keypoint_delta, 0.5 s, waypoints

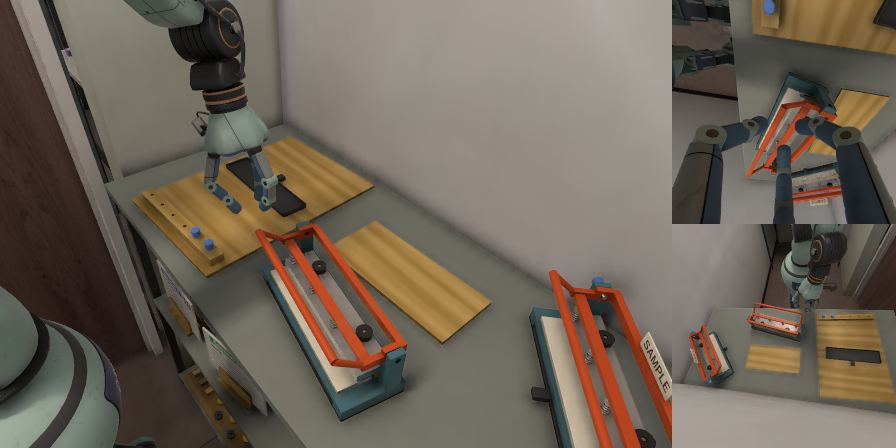R -120 426 584, 19 97 -18, 93 -11 36, 34, tips 0 -29 146, 20 11 146, -20 12 146. Base. Camera 614, 2 63 78, 100 -3 0

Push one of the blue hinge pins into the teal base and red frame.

R412569555526493483516488476t500505501i497498499m503498499 B500500500
